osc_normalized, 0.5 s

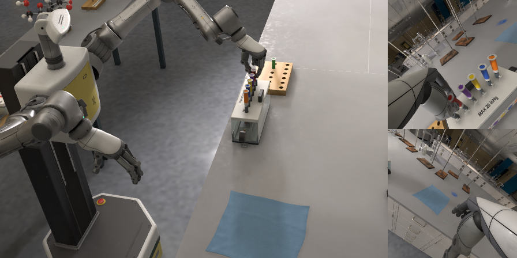R 520 -498 304, 0 0 -100, 100 0 0, 104, tips 9 -10 133, 25 112 135, 7 113 135, -11 113 131. L 751 214 191, 0 0 -100, -99 17 0, 1, tips 17 -38 133, 17 -62 135, 7 -49 68, -11 -47 60. Base. Camera 1076 -1347 1184, -28 74 -61, 95 28 -9

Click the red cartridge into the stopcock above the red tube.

[-0.001, -0.008, -0.003, 0.000, 0.000, 0.000, -1.00, 0.000, 0.000, 0.000, 0.000, 0.000, 0.000, 0.000, 0.000, 0.000, 0.000, 0.000, 0.000, -0.004, 0.000, 0.005, 0.000, -0.005, 0.595, 1.00, 0.001, -0.002, -0.006, 0.000, 0.000, 0.000, 0.000, 0.000, 0.000, 0.000, 0.000, 0.000, 0.000, 0.000, 0.000]
